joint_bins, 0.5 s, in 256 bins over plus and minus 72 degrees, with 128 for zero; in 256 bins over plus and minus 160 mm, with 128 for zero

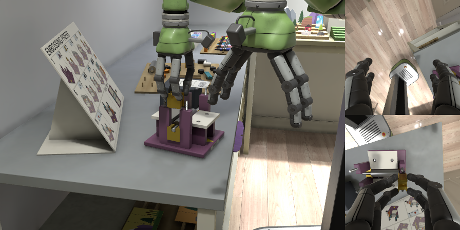R joints -42 41 4 60 133 131 112, 500 179 952, 0 1 -100, 47 88 1, 17, tips 18 -16 146, 18 17 147, -18 17 147, -18 -17 147. L joints 41 -20 81 55 115 154 -150, 384 457 1018, 0 0 -100, 72 -70 0, 126, tips 18 74 147, 18 -74 147, -18 -74 147, -18 74 147. Torso joints 798. Base. Camera 548 1036 1229, -5 -93 -36, -100 5 0

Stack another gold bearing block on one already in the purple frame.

128 129 123 125 137 115 137 6 128 128 128 128 128 128 128 128 128 128 128 128 128 128 128 128 128 128 128 255 128 128 128 128 128 128 128 128 128 128 128 128 128 128 128 128
